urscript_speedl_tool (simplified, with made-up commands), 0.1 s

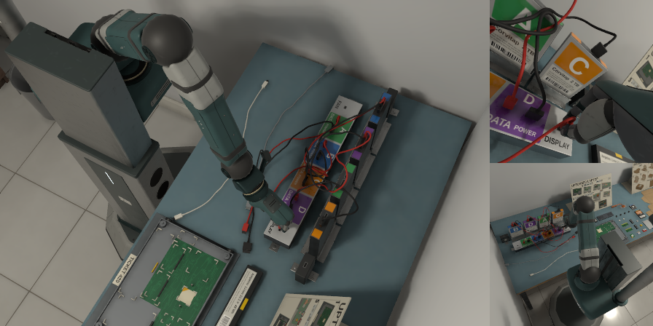R -6 1369 503, 4 100 -6, 71 -7 -70, 0, tips 11 36 124, 17 53 126, 6 45 63. Base. Camera 1431, -7 89 45, 100 7 0

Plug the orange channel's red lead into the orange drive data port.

speedl(in_tool([0.000, 0.000, 0.000, 0.00, 0.00, 0.00]), a=5)
rq_move(254)
set_thumb([0.000, 0.000, 0.000])
set_index([0.000, 0.000, 0.000])
set_middle([0.000, 0.000, 0.000])
set_base([0.000, 0.000, 0.00])
